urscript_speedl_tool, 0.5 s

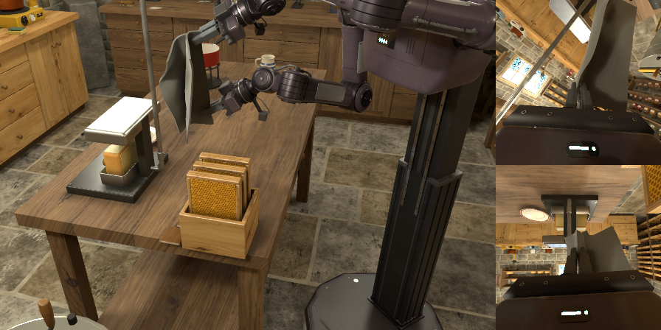R -121 561 1196, -83 53 18, -18 6 -98, 5. L -131 335 1149, -88 48 5, 21 48 -85, 5. Camera 1681, 0 53 85, 100 0 0

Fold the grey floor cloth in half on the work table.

speedl(in_tool([0.088, -0.117, 0.002, 0.12, 0.11, -0.44]), a=5) # right
rq_move(255) # right
speedl(in_tool([0.103, 0.030, 0.024, 0.04, 0.26, -0.26]), a=5) # left
rq_move(249) # left
